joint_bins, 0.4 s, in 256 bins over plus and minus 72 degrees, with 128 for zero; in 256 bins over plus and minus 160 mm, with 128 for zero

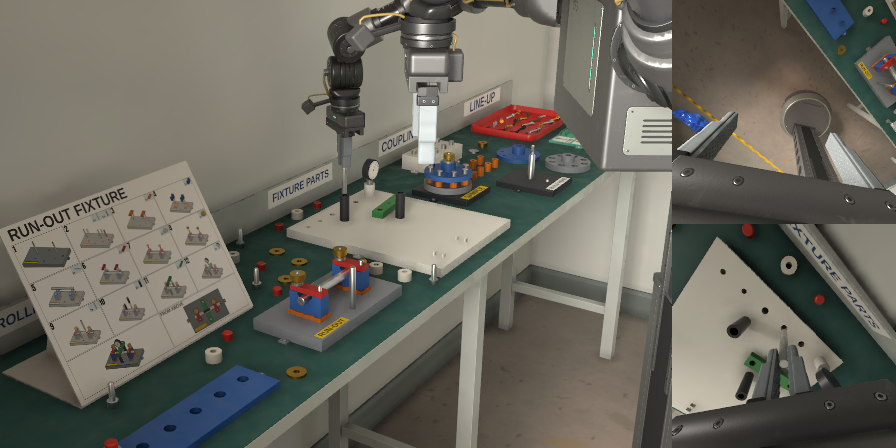R joints 89 56 -124 63 -58 14 -103, 511 -602 117, 0 0 -100, 41 -91 0, 11. L joints 144 47 -124 128 -76 33 164, 401 329 442, 0 0 -100, 0 -100 0, 110. Torso joints 886. Base. Camera 486 1482 781, 2 -93 -37, -100 -2 0

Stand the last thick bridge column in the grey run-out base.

141 129 137 152 112 118 153 0 128 128 128 127 128 128 128 255 128 128 128 128
